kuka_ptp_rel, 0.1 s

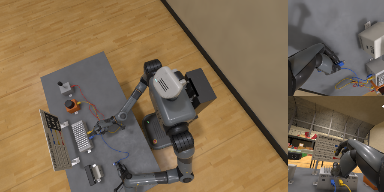R joints -1 20 -38 95 -98 -29 139, 559 -15 165, 77 40 -49, 61 -22 76, 12, tips 17 26 108, 26 65 109, 6 44 75, -13 40 67. L joints -5 38 -8 103 76 -69 112, 495 223 51, 30 -94 -15, 0 -16 99, 3, tips 17 -36 124, 24 -56 125, 6 -54 125, -14 -43 56. Torso joints 709. Base. Camera 244 238 1287, -8 -35 -93, -95 31 -4

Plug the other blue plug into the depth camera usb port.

L: PTP_REL {A1 1.46, A2 -0.20, A3 -0.25, A4 -1.66, A5 0.18, A6 -0.18, A7 -0.36}
L: GRIP(0.0)
